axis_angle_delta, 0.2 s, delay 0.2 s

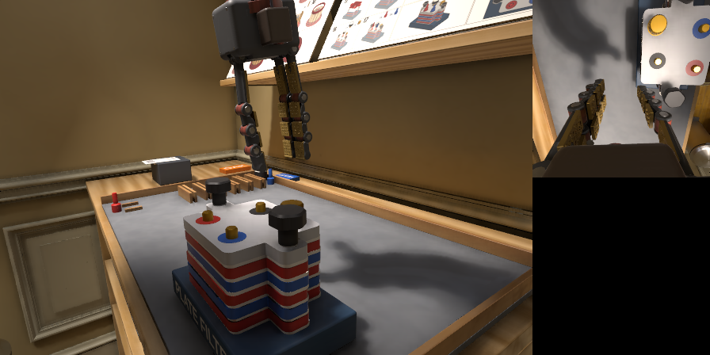R 531 77 190, 14 1 -99, -97 -18 -14, 50. Camera 350 -313 252, 38 90 -23, 92 -39 -4

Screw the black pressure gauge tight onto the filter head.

position: 2.6 8.1 -0.4; rotation: -0.13 -0.18 0.97 25.3
